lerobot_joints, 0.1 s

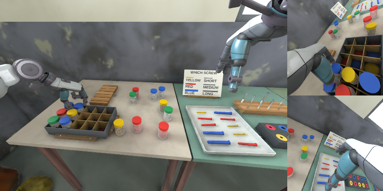R joints 138 47 -73 121 75 -97 70, 669 -116 306, 0 0 -100, 100 0 0, 119, tips 21 -14 152, 30 130 154, 6 130 155. L joints -30 84 68 112 99 -57 -17, 610 522 73, -1 0 -100, -86 52 1, 25, tips 22 -26 153, 22 -86 155, 9 -56 79. Torso joints 286. Camera 260 29 455, 79 27 -55, 32 -95 0
{"right_j1.pos": 138.4, "right_j2.pos": 47.0, "right_j3.pos": -72.6, "right_j4.pos": 120.7, "right_j5.pos": 75.4, "right_j6.pos": -97.5, "right_j7.pos": 70.2, "right_grip.pos": 100, "right_thumb_x.pos": 21.3, "right_thumb_y.pos": -13.6, "right_thumb_z.pos": 151.9, "right_index_x.pos": 29.9, "right_index_y.pos": 129.6, "right_index_z.pos": 153.6, "right_middle_x.pos": 5.8, "right_middle_y.pos": 130.2, "right_middle_z.pos": 154.5, "left_j1.pos": -30.0, "left_j2.pos": 84.3, "left_j3.pos": 67.9, "left_j4.pos": 111.9, "left_j5.pos": 98.7, "left_j6.pos": -57.4, "left_j7.pos": -17.1, "left_grip.pos": 21, "left_thumb_x.pos": 21.8, "left_thumb_y.pos": -25.5, "left_thumb_z.pos": 153.1, "left_index_x.pos": 22.3, "left_index_y.pos": -86.2, "left_index_z.pos": 155.0, "left_middle_x.pos": 8.6, "left_middle_y.pos": -55.9, "left_middle_z.pos": 78.6, "t1.pos": 286.4}

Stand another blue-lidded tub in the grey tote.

{"right_j1.pos": 138.4, "right_j2.pos": 47.0, "right_j3.pos": -72.6, "right_j4.pos": 120.7, "right_j5.pos": 75.4, "right_j6.pos": -97.5, "right_j7.pos": 70.2, "right_grip.pos": 100, "right_thumb_x.pos": 21.2, "right_thumb_y.pos": -13.5, "right_thumb_z.pos": 151.9, "right_index_x.pos": 30.0, "right_index_y.pos": 129.5, "right_index_z.pos": 153.6, "right_middle_x.pos": 5.7, "right_middle_y.pos": 130.2, "right_middle_z.pos": 154.5, "left_j1.pos": -30.0, "left_j2.pos": 84.3, "left_j3.pos": 67.9, "left_j4.pos": 111.9, "left_j5.pos": 98.7, "left_j6.pos": -57.3, "left_j7.pos": -17.1, "left_grip.pos": 23, "left_thumb_x.pos": 21.7, "left_thumb_y.pos": -24.0, "left_thumb_z.pos": 153.2, "left_index_x.pos": 22.4, "left_index_y.pos": -88.1, "left_index_z.pos": 154.9, "left_middle_x.pos": 8.7, "left_middle_y.pos": -56.0, "left_middle_z.pos": 78.6, "t1.pos": 286.4}
